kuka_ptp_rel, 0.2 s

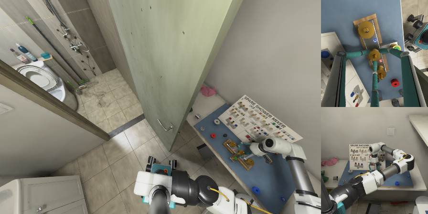R joints 76 110 -76 101 -85 87 86, 301 -600 934, 0 0 -100, 7 100 0, 35, tips 0 -23 199, 22 10 199, -20 14 199. Torso joints 322. Base. Camera 90 -2 1831, 50 8 -86, 15 -99 -1

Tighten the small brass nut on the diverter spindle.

PTP_REL {A1 0.29, A2 0.04, A3 2.05, A4 -0.05, A5 0.43, A6 2.35, A7 -0.67}
GRIP(36.9)
SET_thumb({thumb_x 0.0, thumb_y -2.4, thumb_z -0.2})
SET_index({index_x 1.2, index_y 1.2, index_z 0.3})
SET_middle({middle_x -2.6, middle_y 1.9, middle_z -0.2})
